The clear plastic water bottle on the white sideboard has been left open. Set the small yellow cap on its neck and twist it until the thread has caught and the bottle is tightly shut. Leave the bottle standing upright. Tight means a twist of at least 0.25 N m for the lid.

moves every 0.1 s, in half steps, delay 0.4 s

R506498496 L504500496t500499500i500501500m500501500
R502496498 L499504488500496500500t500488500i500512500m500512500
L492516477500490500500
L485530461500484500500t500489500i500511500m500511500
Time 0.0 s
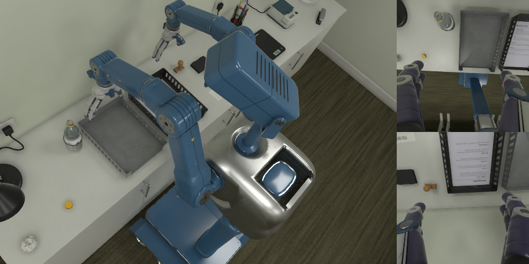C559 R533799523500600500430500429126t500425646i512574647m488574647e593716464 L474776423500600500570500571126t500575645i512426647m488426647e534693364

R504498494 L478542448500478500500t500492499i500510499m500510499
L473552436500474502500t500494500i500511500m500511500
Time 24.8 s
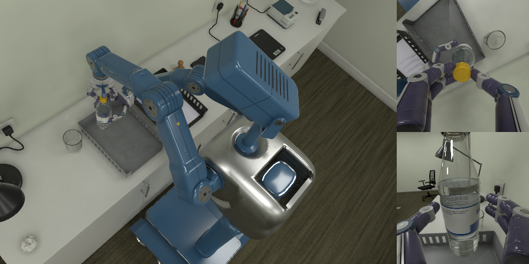C559 R471825447430500428428501570078t500451645i512547646m488547646e566768457 L469795445503600501402503481022t500520645i512480646m488482646e524709385

L465496457t500481492i500516494m500514495
L452496450
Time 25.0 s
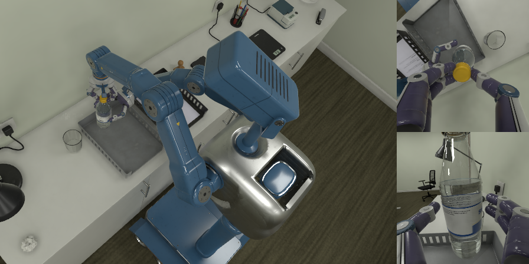C559 R471825447430500428428501570078t500452645i512547646m488547646e566768457 L469795445503600501402503481022t500520645i512480646m488481646e524709385

L444496448t500480492i500517494m500515494
L442498454t500479491i500518493m500516494
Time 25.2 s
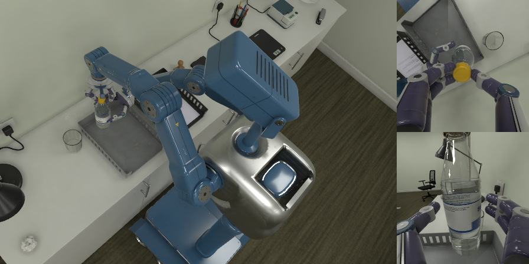C559 R471825447430500428428501570078t500452645i512547646m488547646e566768457 L467795443503600501402503481022t500520645i512480646m488481646e523709383

L443500460498500502500t500476490i500520492m500518493
L447500468t500476489
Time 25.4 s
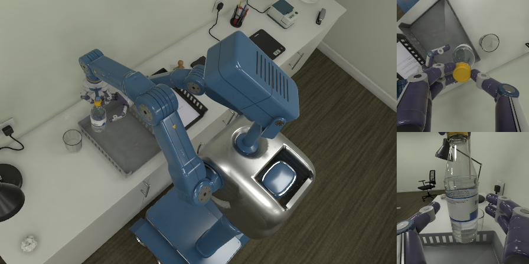C559 R471825447430500428428501570078t500452645i512547646m488547646e566768457 L463795439503600501402503481022t500520645i512480646m488481646e520708380

L454498475
L463500483m500519492
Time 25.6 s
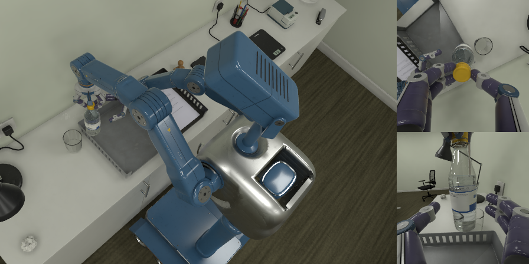C559 R471825447430500428428501570078t500452645i512547646m488547646e566768457 L458795435503600501402504482022t500520645i512480646m488481646e515709377

L473502486
L485502487
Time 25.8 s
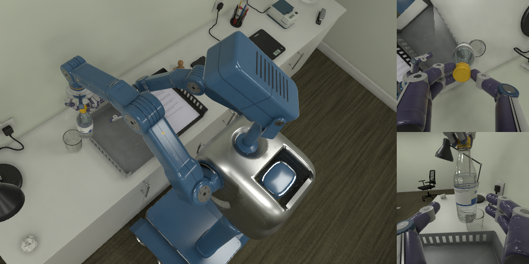C559 R470825447430500428428501570078t500452645i512547646m488547646e566768457 L450796430503600501402504482022t500520645i512480646m488481646e510712374

L491500489500500500500
hold
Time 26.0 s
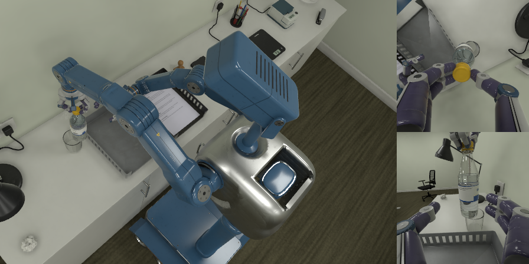C559 R470825447430500429429501570078t500452645i512547646m488547646e566768457 L446796428503600500402503482022t500519645i512480646m488481646e507715373

hold
L511500491
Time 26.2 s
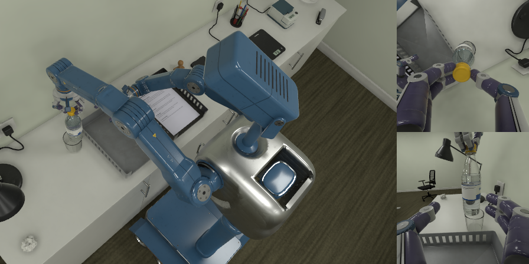C559 R470825447430500428429501570078t500452645i512547646m488547646e566768457 L440797427503600500402503482022t500519645i512480646m488481646e504718374

hold
hold
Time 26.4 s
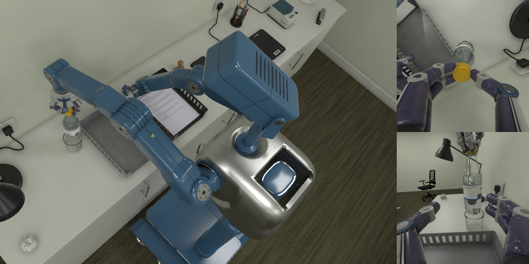C559 R470825447430500428428501570078t500452645i512547646m488547646e566768457 L438797426503600500402503482022t500519645i512480646m488481646e503719374

hold
hold
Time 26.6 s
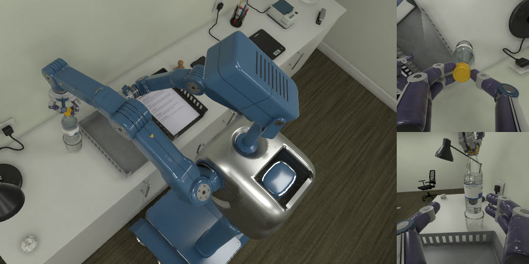C559 R470825447430500428428501570078t500452645i512547646m488547646e566768457 L438797427503600501402503482022t500519645i512480646m488481646e503719374

R513498489
hold
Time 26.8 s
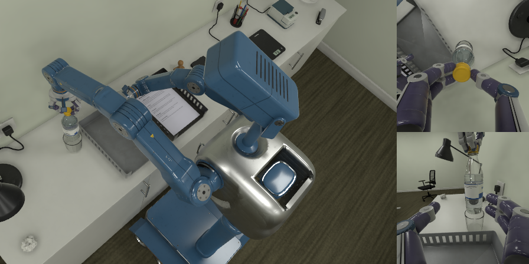C559 R471825447430500428428501570078t500452645i512547646m488547646e566768457 L438797427503600501402503482022t500519645i512480646m488481646e503719374

hold
hold
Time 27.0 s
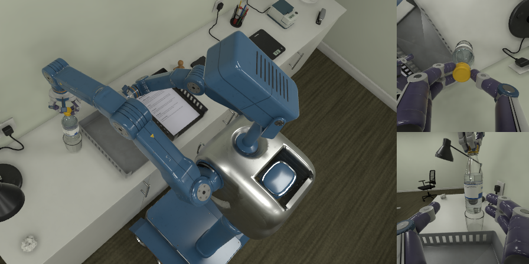C559 R471825447430500428428501570078t500452645i512547646m488547646e566768457 L438797427503600501402503482022t500519645i512480646m488481646e503719374

L511504491
L512508493
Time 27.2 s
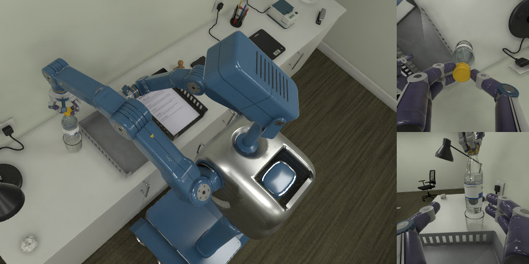C559 R471825447430500428428501570078t500452645i512547646m488547646e566768457 L438797427503600501402503482022t500519645i512480646m488481646e503719374

L512510493498500498500
L510512493
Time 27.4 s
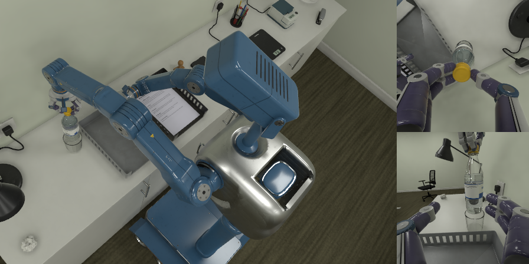C559 R471825446430500428428501570078t500452645i512547646m488547646e566767457 L438797427503600501402503482022t500519645i512480646m488481646e503719374

L511514491
L511518491
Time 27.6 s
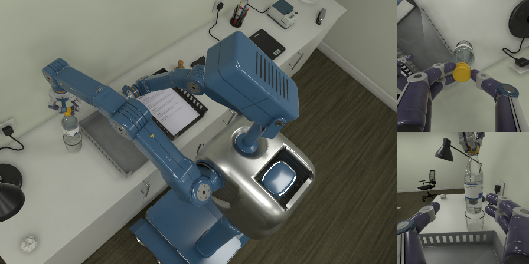C559 R471825446430500428428501570078t500452645i512547646m488547646e566767457 L438797427503600501402503482022t500519645i512480646m488481646e503719374

L511524489
L511530489
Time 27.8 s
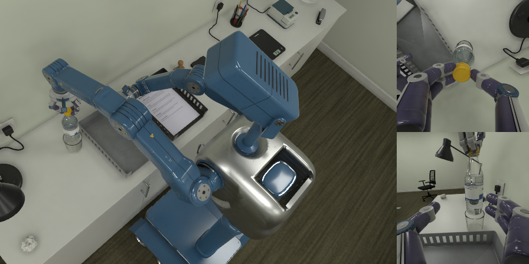C559 R471825446430500428428501570078t500452645i512547646m488547646e566767457 L438798427503600500402503482022t500519645i512480646m488481646e503720374

L509540491
L508546493
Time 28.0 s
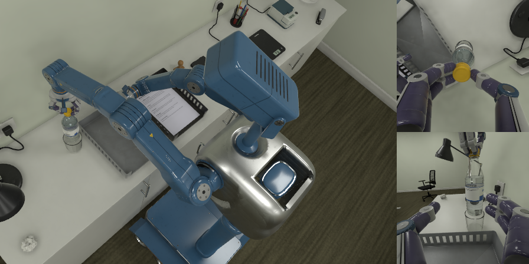C559 R471825446430500428428501570078t500452645i512547646m488547646e566767457 L438800427503600500402503482022t500519645i512480646m488481646e502721375

L509548491
L509542491
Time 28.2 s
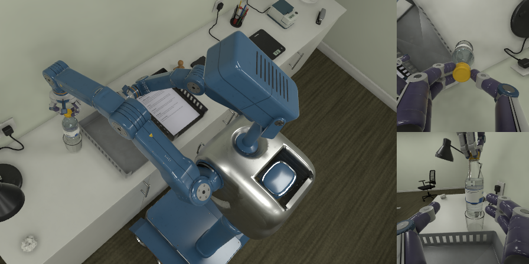C559 R471825446430500428428501570078t500452645i512547646m488547646e566767457 L438801427503600500402503482022t500519645i512480646m488481646e502721375

L509536491
L507530491
